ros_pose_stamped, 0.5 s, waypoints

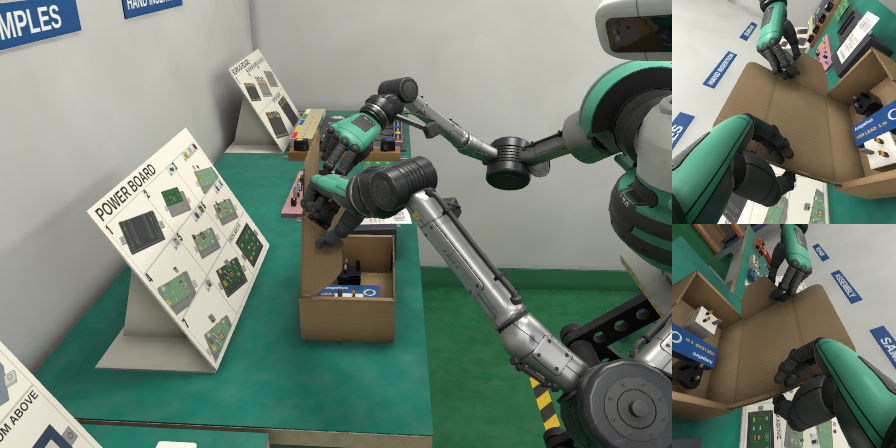R 597 -154 189, 52 14 -84, 26 91 31, 12, tips 14 36 121, 23 61 123, 6 64 123, -10 40 58, -21 40 53. L 594 74 188, 53 -14 -83, -27 90 -33, 12, tips 14 -35 122, 23 -62 124, 6 -63 123, -10 -41 57, -22 -41 52. Base. Camera 487 858 571, 10 -90 -42, -100 -9 -3
right_pose: {position: {x: 0.5969, y: -0.1545, z: 0.1888}, orientation: {x: 0.170, y: 0.945, z: 0.119, w: 0.252}}
right_gripper: {position: 0.0118}
right_thumb: {thumb_x: 0.0141, thumb_y: 0.0355, thumb_z: 0.1211}
right_index: {index_x: 0.0229, index_y: 0.0607, index_z: 0.1230}
right_middle: {middle_x: 0.0062, middle_y: 0.0639, middle_z: 0.1229}
right_ring: {ring_x: -0.0097, ring_y: 0.0402, ring_z: 0.0585}
right_little: {little_x: -0.0213, little_y: 0.0402, little_z: 0.0529}
left_pose: {position: {x: 0.5943, y: 0.0741, z: 0.1884}, orientation: {x: -0.179, y: 0.941, z: -0.126, w: 0.259}}
left_gripper: {position: 0.0124}
left_thumb: {thumb_x: 0.0137, thumb_y: -0.0349, thumb_z: 0.1219}
left_index: {index_x: 0.0229, index_y: -0.0616, index_z: 0.1237}
left_middle: {middle_x: 0.0065, middle_y: -0.0631, middle_z: 0.1231}
left_ring: {ring_x: -0.0102, ring_y: -0.0413, ring_z: 0.0573}
left_little: {little_x: -0.0216, little_y: -0.0412, little_z: 0.0518}
base: {forward: 0.0000, left: 0.0000, turn_left: 0.000}

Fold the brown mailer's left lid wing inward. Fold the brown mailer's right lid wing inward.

right_pose: {position: {x: 0.5845, y: -0.1458, z: 0.1833}, orientation: {x: 0.176, y: 0.955, z: 0.045, w: 0.234}}
right_gripper: {position: 0.0000}
right_thumb: {thumb_x: 0.0163, thumb_y: 0.0460, thumb_z: 0.1183}
right_index: {index_x: 0.0219, index_y: 0.0558, index_z: 0.1223}
right_middle: {middle_x: 0.0062, middle_y: 0.0556, middle_z: 0.1220}
right_ring: {ring_x: -0.0106, ring_y: 0.0421, ring_z: 0.0560}
right_little: {little_x: -0.0212, little_y: 0.0411, little_z: 0.0515}
left_pose: {position: {x: 0.5819, y: 0.0635, z: 0.1824}, orientation: {x: -0.183, y: 0.951, z: -0.055, w: 0.243}}
left_gripper: {position: 0.0000}
left_thumb: {thumb_x: 0.0164, thumb_y: -0.0470, thumb_z: 0.1186}
left_index: {index_x: 0.0219, index_y: -0.0555, index_z: 0.1228}
left_middle: {middle_x: 0.0055, middle_y: -0.0564, middle_z: 0.1219}
left_ring: {ring_x: -0.0101, ring_y: -0.0422, ring_z: 0.0557}
left_little: {little_x: -0.0214, little_y: -0.0414, little_z: 0.0510}
